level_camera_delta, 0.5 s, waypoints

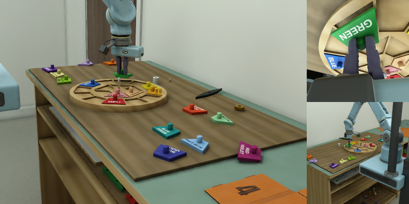R -101 293 1250, 1 100 3, 94 0 -33, 11. Base. Camera 1126, 1 31 95, 100 -4 0

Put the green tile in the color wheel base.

R500518499508501498489
